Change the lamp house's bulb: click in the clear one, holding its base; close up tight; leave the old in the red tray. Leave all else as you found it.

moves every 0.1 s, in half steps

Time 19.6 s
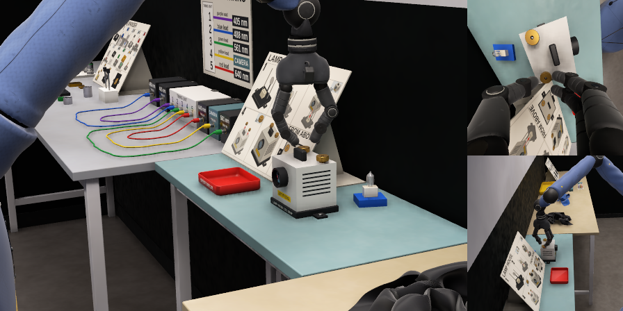C515 R531598652500600500400500498023t500476676i515522677m485522678e475483553

R497496499500544500500
R497498499500586500500t500504500m500495500
R497500499500604500500t500504500i500495500m500495500
R497498499502608499500t500504500i500494500m500495500e539538490
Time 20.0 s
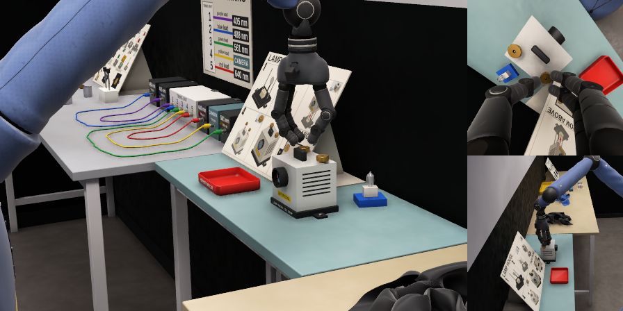C515 R531598651501600500418500557012t500482676i515517678m485516678e481488551

R496498500500606500500t500504500i500494500m500495500
R493498499501604502500t500504500i500494500m500495500
R494498501500602500500t500504500i500494499m500495500e530534497
R496498500500602500500t500504500i500494499m500495500
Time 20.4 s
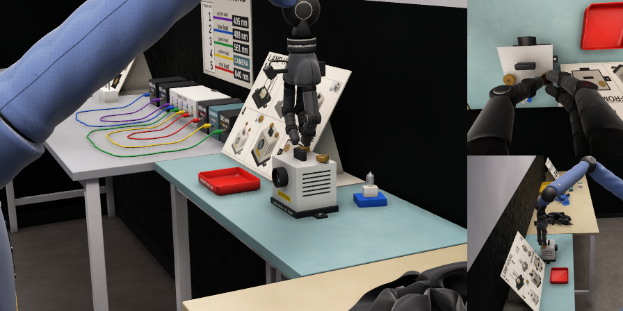C515 R530598651501600500481500598001t500487676i515510678m485511678e488496548

R493498504500602500500t500504500i500496500m500495500e524532504
R495500503500604500500t500504500i500497500e525534501
R495498503500604500500t500501500i500499500m500499500
R496498502501602502500t500506498i500495498m500495498e523532502
